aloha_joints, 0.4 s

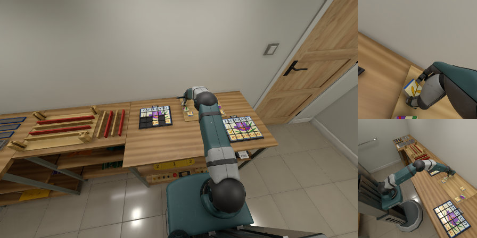R joints 2 68 60 13 12, 809 0 28, 3 13 -99, 98 -20 0, 25, tips 15 19 124, 15 74 126, 7 44 67. Torso joints 650. Base. Head -8 51. Camera 15 162 796, 62 -9 -78, -14 -99 0
[0.030, 1.191, 1.056, 0.235, 0.212, 0.26, 0.015, 0.019, 0.124, 0.015, 0.074, 0.126, 0.007, 0.044, 0.067, 0.650, 0.000, 0.000, 0.000, -0.141, 0.891]

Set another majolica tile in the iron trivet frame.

[-0.002, 1.143, 1.089, 0.255, 0.024, 0.11, 0.016, 0.028, 0.123, 0.016, 0.064, 0.124, 0.007, 0.045, 0.064, 0.650, 0.000, 0.000, 0.000, -0.141, 0.890]
